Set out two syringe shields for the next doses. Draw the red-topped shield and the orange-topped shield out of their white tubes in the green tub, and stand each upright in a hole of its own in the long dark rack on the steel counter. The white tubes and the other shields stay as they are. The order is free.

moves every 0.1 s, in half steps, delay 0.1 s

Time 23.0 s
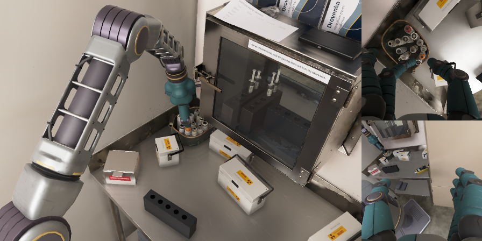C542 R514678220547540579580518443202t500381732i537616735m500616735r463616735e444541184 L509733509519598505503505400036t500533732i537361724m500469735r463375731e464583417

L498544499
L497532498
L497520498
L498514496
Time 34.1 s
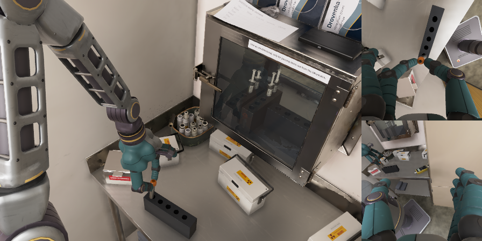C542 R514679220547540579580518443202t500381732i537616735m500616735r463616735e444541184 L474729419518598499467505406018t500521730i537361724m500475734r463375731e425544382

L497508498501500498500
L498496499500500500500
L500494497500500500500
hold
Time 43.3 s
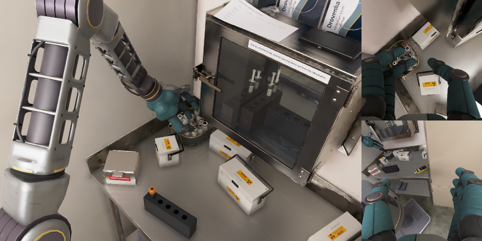C542 R514678220547540579580518443202t500381732i537616735m500616735r463616735e444541184 L511720492557579521513517402036t500534732i537435735m500469734r463375731e442562405

L561524594495470489500
L559526587495472489500
L552522575497474491500
L544518562499478492500
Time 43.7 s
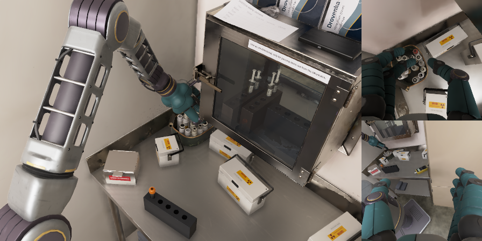C542 R514678220547540578580518443202t500381732i537616735m500616735r463616735e444541184 L523726510557578526532508405036t500534732i537435735m500469734r463375731e453574414

L535512548500484493500
L524506536501488496500
L514502522502492497500
L508500510502494497500
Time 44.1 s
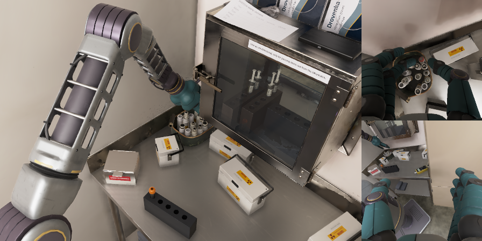C542 R514678220547540578580518443202t500381732i537616735m500616735r463616735e444541184 L530729520557577529541504409036t500534732i537435735m500469734r463375731e459582418

L502498504
hold
hold
hold
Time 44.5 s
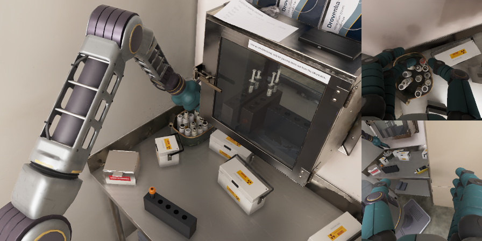C542 R514678220547540579580518443202t500381732i537616735m500616735r463616735e444541184 L531729521557576530543504410036t500534732i537435735m500469734r463375731e460583419

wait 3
L498494496
hold
hold
L498494499
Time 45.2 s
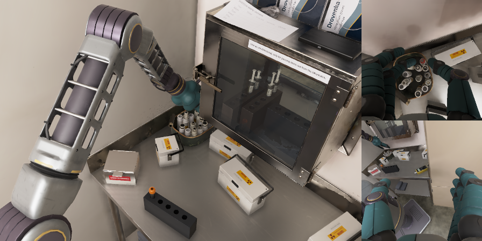C542 R514678220547540579580518443202t500381732i537616735m500616735r463616735e444541184 L531729521557576531543504410036t500534732i537435735m500469734r463375731e459583419

hold
L501498498
L503504500
L507516500500498500500
L512530504
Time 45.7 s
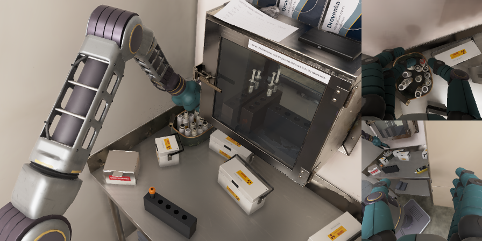C542 R514678220547540579580518443202t500381732i537616735m500616735r463616735e444541184 L531730521557576531543504410036t500534732i537435735m500469734r463375731e460583419

L515542503500498500500
L510546502
L504542501
L498534499
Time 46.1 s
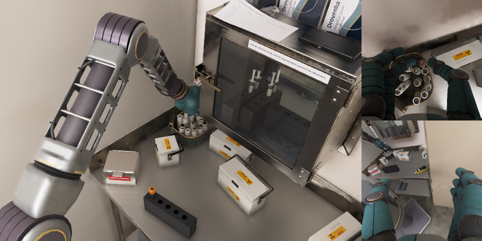C542 R514678220547540579580518443202t500381732i537616735m500616735r463616735e444541184 L534740522556577531544504410036t500534732i537435735m500469734r463375731e463591423

L497524498
L497516498
L497512498
L497512498
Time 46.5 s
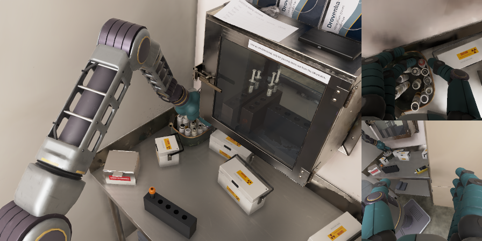C542 R514678220547540579580518443202t500381732i537616735m500616735r463616735e444541184 L534745522557576531544504410036t500534732i537435735m500469734r463375731e463594425

hold
L498500499
hold
hold
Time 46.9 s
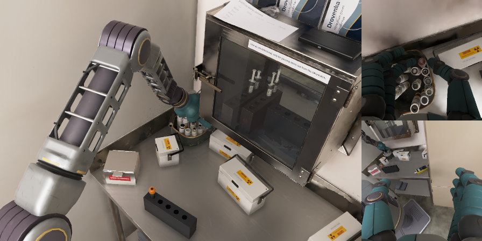C542 R514678220547540579580518443202t500381732i537616735m500616735r463616735e444541184 L534747522556576531544504410036t500534732i537435735m500469734r463375731e463595426

hold
Lt500492500m500513497
hold
Lm500512497
Lm500512497
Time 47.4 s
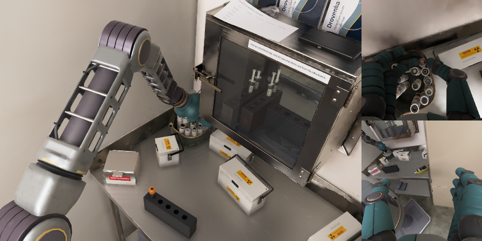C542 R514678220547540579580518443202t500381732i537616735m500616735r463616735e444541184 L534747522556576531544504410021t500528732i537435735m500478732r463375731e463595426

Lt500495500m500513496
Lt500493500
Lt500490499
Lt500488498
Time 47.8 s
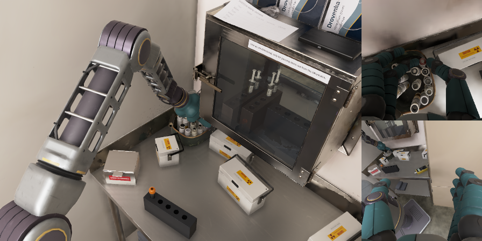C542 R514678220547540579580518443202t500381732i537616735m500616735r463616735e444541184 L534747522556576531544504410020t500528733i537435735m500480733r463375731e463595426

Lt500487496
Lt500487494m500512495
hold
hold
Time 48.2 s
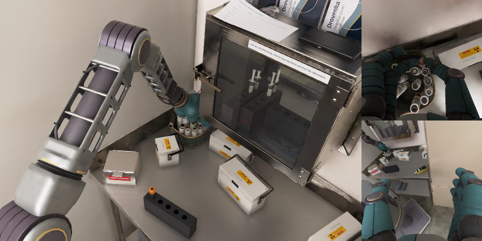C542 R514678220547540579580518443202t500381732i537616735m500616735r463616735e444541184 L534747522556576531544504410019t500524732i537435735m500477734r463375731e463596426

hold
L498486496
L498474496
L500452497
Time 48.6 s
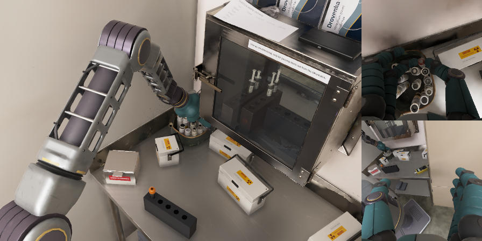C542 R514678220547540579580518443202t500381732i537616735m500616735r463616735e444541184 L534745522556576532544504410018t500523731i537435735m500477734r463375731e463594425

L498436496
L498414496500500500500
L498402496
L498402496
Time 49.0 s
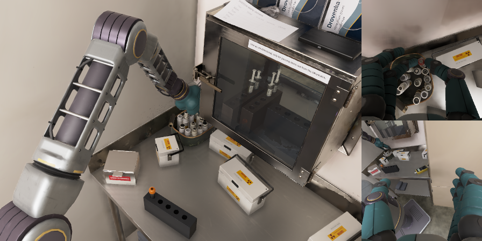C542 R514678220547540579580518443202t500381732i537616735m500616735r463616735e445541184 L534731522557576532545505411018t500523731i537435735m500477734r463375731e460584420

L493416493
L479436481e489458470
L462452467e479456471
L437470447
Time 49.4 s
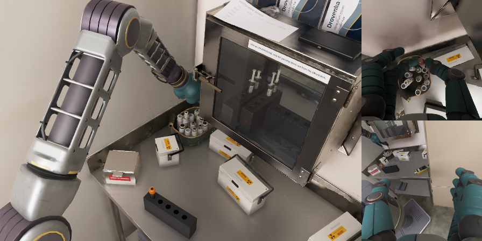C542 R514678220547540579580518443202t500381732i537616735m500616735r463616735e445541184 L531718520556576532545505411018t500523731i537435735m500477734r463375731e459577415

L421482431
L412494419498502499500
L417502413498504499500
L424504406497510500500
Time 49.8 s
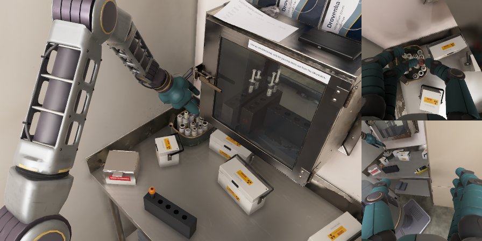C542 R514678220547540579580518443202t500381732i537616735m500616735r463616735e445541184 L516716506556576533545506411018t500523731i537435735m500477734r463375731e448566408

L433504400497514500500
L441502396494516501500
L447502390494518501500
L456498389496522502500
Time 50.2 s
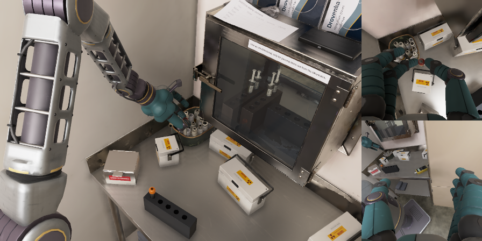C542 R514678220547540579580518443202t500381732i537616735m500616735r463616735e445541184 L503717487559576529538506407018t500523731i537435735m500477734r463375731e438559403

L462498386497526500500
L468498385496528499500
L475498382494530501500
L482494383494532501500
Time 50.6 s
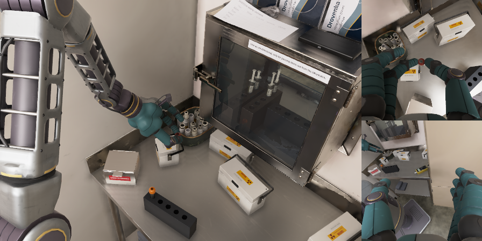C542 R514678220547540579580518443202t500381732i537616735m500616735r463616735e445541184 L495716461563576517520506402018t500523731i537435735m500477734r463375731e429552395

L486494383496532502500
L487494382497532500500
L489494383497534500500
L489494383494534501500
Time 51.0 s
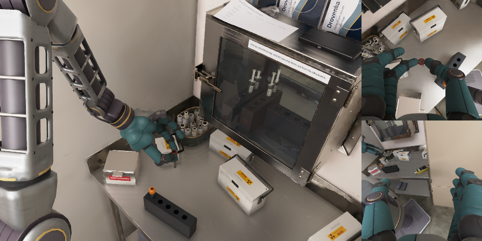C542 R514679220547540579580518443202t500381732i537616735m500616735r463616735e445541184 L492715437565576504499507400018t500523731i537435735m500477734r463375731e424548389

L490496386494532501500
L489500393497530500500
L490506405497528500500
L491516425497522500500
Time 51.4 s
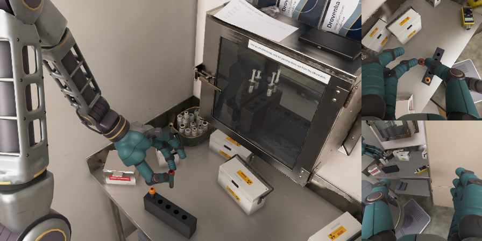C542 R514679220547540579580518443202t500381732i537616735m500616735r463616735e444541184 L490716416564576491479506402018t500523731i537435735m500477734r463375731e421545385

L493524447497516500500
L495526469497510500500
L498522486
L498514496497502500500
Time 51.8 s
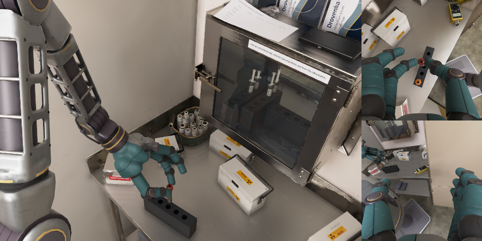C542 R514679220547540579580518443202t500381732i537616735m500616735r463616735e445541184 L489721408563576486472506404018t500523731i537435735m500477734r463375731e424548389

L498510499
L497508500
L498508499
L498506499
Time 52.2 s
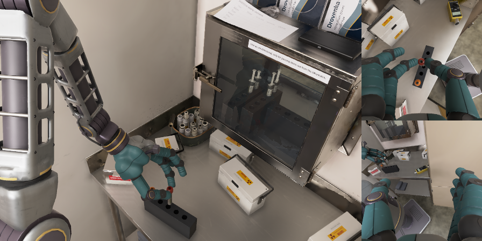C542 R514678220547540579580518443202t500381732i537616735m500616735r463616735e444541184 L489723408563576485472505404018t500523731i537435735m500477734r463375731e426549392

L497504498
L497502498
hold
hold
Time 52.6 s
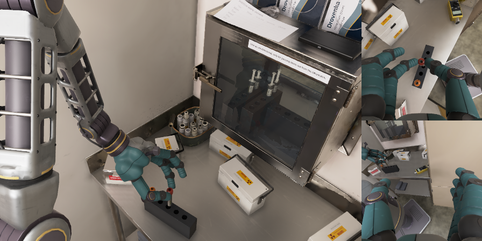C542 R514678220547540579580518443202t500381732i537616735m500616735r463616735e445541184 L489725408563576485472505404018t500523731i537435735m500477734r463375731e427551393

hold
hold
hold
L497498500
hold
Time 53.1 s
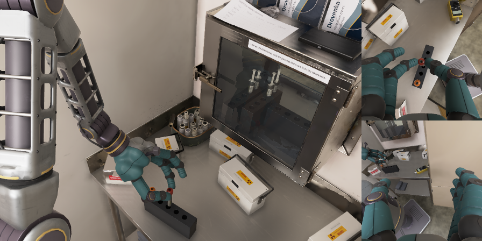C542 R514678220547540579580518443202t500381732i537616735m500616735r463616735e444541184 L489725408563576485472505404018t500523731i537435735m500477734r463375731e427551393

hold
hold
hold
hold
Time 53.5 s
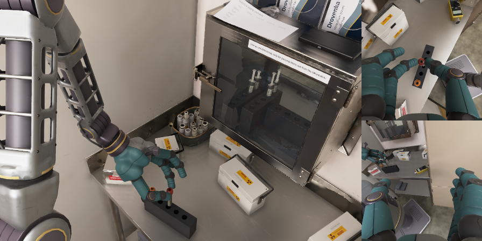C542 R514678220547540579580518443202t500381732i537616735m500616735r463616735e445541184 L489725408563576485472505404018t500523731i537435735m500477734r463375731e427551394

hold
L496498499
L493500500
L491502499
L491504499
L491504499
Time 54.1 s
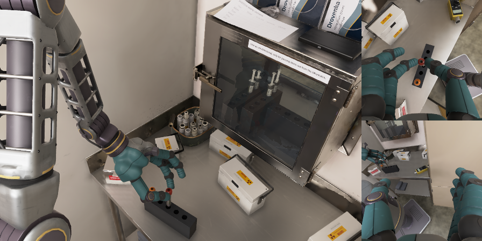C542 R514678220547540579580518443202t500381732i537616735m500616735r463616735e445541184 L488726408563576485472505404018t500523731i537435735m500477734r463375731e428551394

L496504499
L498504499
L498504499
L497504498
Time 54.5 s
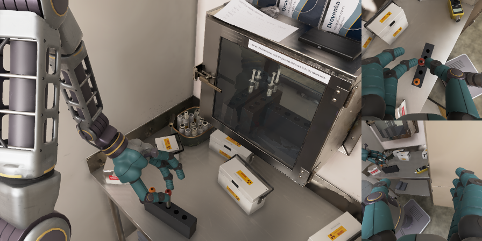C542 R514678220547540579580518443202t500381732i537616735m500616735r463616735e444541184 L488728408563576485472505404018t500523731i537435735m500477734r463375731e429553396

L497504498
L498504499
L498504499
L498506499
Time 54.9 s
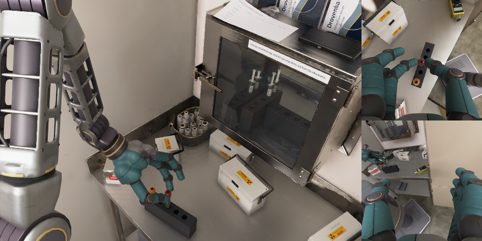C542 R514678220547540579580518443202t500381732i537616735m500616735r463616735e445541184 L488729408563576485472505404018t500523731i537435735m500477734r463375731e430554397

L497506498
L497506498503500500500
L498508496
L496508495503500500500
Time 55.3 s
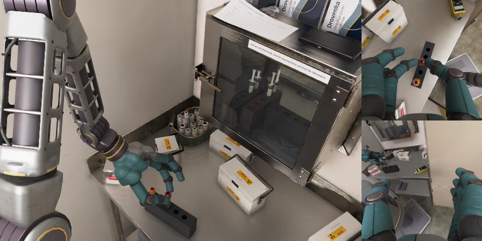C542 R514678220547540579580518443202t500381732i537616735m500616735r463616735e445541184 L488731408563576486472506404018t500523731i537435735m500477734r463375731e431555399

L496508495503500500500
L498508496506500499500
L498508496
L496508495503500500500
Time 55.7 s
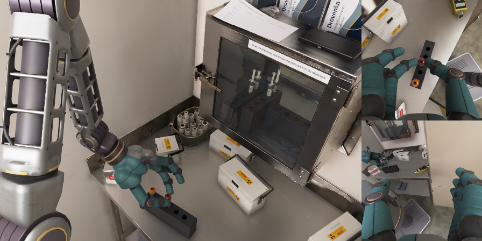C542 R514678220547540579580518443202t500381732i537616735m500616735r463616735e444541184 L488734407563576488472508404018t500523731i537435735m500477734r463375731e432557401

L496508495503500500500
L498508496503500500500
L498508496
L498508499
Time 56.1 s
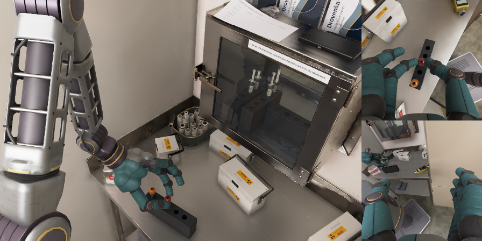C542 R514678220547540579580518443202t500381732i537616735m500616735r463616735e444541184 L488736407564576489472510405018t500523731i537435735m500477734r463375731e433559404

L498508499
L497508500
L497508498
L497506498
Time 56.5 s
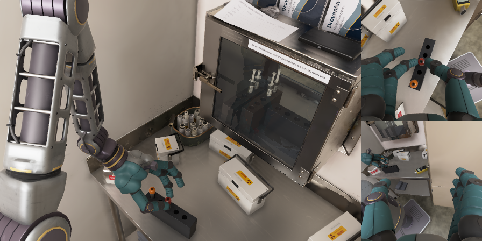C542 R514678220547540579580518443202t500381732i537616735m500616735r463616735e444541184 L488738407564576489472510405018t500523731i537435735m500476734r463375731e435561406

L498496499
hold
hold
hold
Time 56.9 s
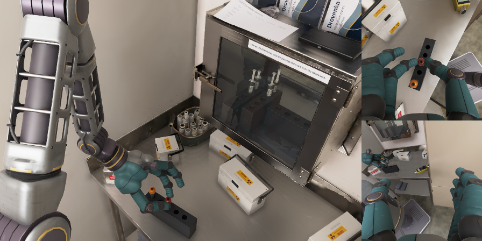C542 R514679220547540579580518443202t500381732i537616735m500616735r463616735e445541184 L488738407564576489472510405018t500523731i537435735m500476734r463375731e435561406

L496496499
hold
Lt500513500m500492500
Lt500511499m500494499
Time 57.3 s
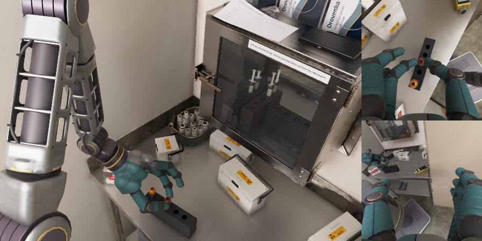C542 R514678220547540579580518443202t500381732i537616735m500616735r463616735e444541184 L487738407564576489472510405020t500524731i537435735m500476734r463375731e435561406

Lt500509497
Lt500513500m500492500
Lt500518502m500490501
Lt500518503m500489502
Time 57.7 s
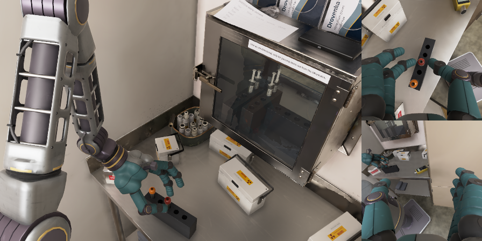C542 R514678220547540579580518443202t500381732i537616735m500616735r463616735e445541184 L488738407564576489472510405040t500536729i537435735m500468733r463375731e435561406

Lm500488501
Lm500489501
Lm500491500
Lm500495500
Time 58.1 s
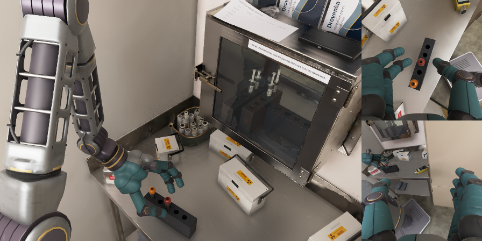C542 R514678220547540579580518443202t500381732i537616735m500616735r463616735e445541184 L488738407564576489472510405068t500551732i537435735m500454735r463375731e435561406

hold
hold
L498488499
L498476499
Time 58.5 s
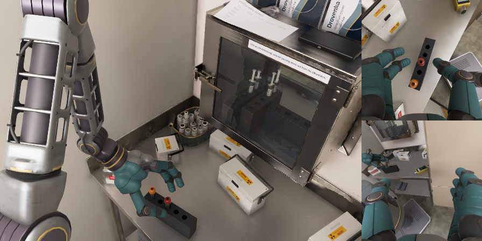C542 R514678220547540579580518443202t500381732i537616735m500616735r463616735e445541184 L488738407564576489472510405072t500551732i537435735m500451735r463375731e435561406

L498456499
L498440496
L494418498
L484406501
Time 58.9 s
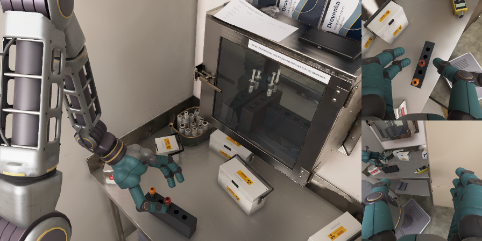C542 R514678220547540579580518443202t500381732i537616735m500616735r463616735e445541184 L487729407563577489472510405072t500551732i537435735m500451735r463375731e430554398

L475406504
L467418506
L467436506
L471452507
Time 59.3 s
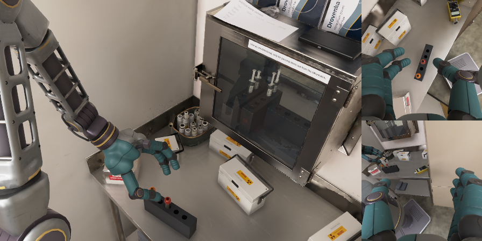C542 R514679220547540579580518443202t500381732i537616735m500616735r463616735e445541184 L482712408563577490472511405072t500551732i537435735m500451735r463375731e416542379

L479468505
L488478504
L493488503
hold
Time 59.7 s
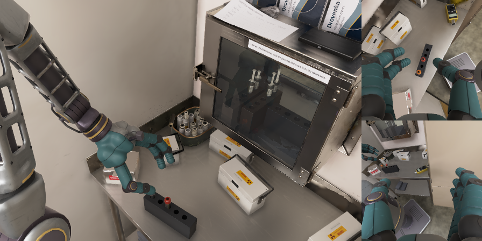C542 R514679220547540579580518443202t500381732i537616735m500616735r463616735e445541184 L479706409563577489472510405072t500551732i537435735m500451735r463375731e410539370

L498498499
hold
hold
hold
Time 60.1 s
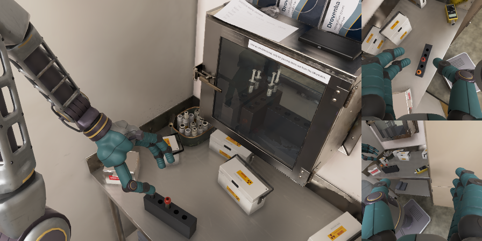C542 R514679220547540579580518443202t500381732i537616735m500616735r463616735e445541184 L479706409563576489472510405072t500551732i537435735m500451735r463375731e410540371

hold
hold
hold
hold
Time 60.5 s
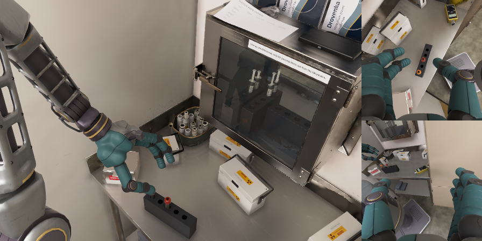C542 R514679220547540579580518443202t500381732i537616735m500616735r463616735e445541184 L479706409564576489472510405072t500551732i537435735m500451735r463375731e410539371

hold
hold
hold
hold
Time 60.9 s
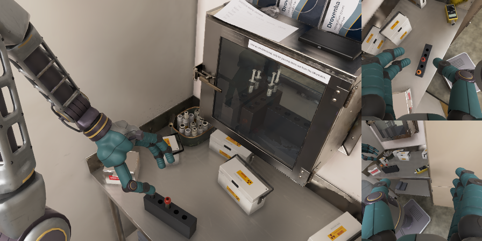C542 R514679220547540579580518443202t500381732i537616735m500616735r463616735e445541184 L479706409564576489472510405072t500551732i537435735m500451735r463375731e410540371

done
